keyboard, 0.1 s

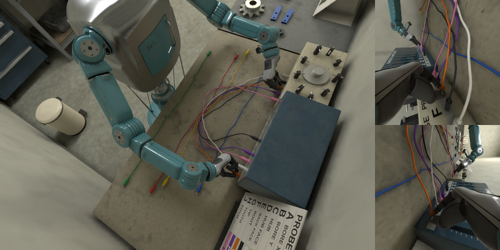R 86 769 106, 60 72 -35, 49 2 87, 0, tips 18 35 125, 16 57 126, 6 45 63. L 314 769 484, 62 70 -36, 51 -1 86, 0, tips 17 -36 124, 17 -58 126, 7 -45 63. Base. Camera 821, -12 92 38, 99 13 0

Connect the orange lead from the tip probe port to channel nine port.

R> a1 f1 x1 L> x1
